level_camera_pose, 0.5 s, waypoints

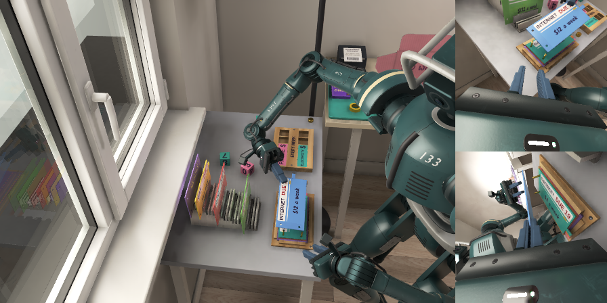R 127 1068 1015, 40 22 -89, -5 97 22, 2. L 185 1091 755, -43 57 70, 85 0 52, 25. Base. Camera 1161, -3 68 74, 100 5 0
R532767504540522411495597522002 L546773439457557570585500552025 B500500500

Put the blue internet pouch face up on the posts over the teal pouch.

R534770503541519411503598522000
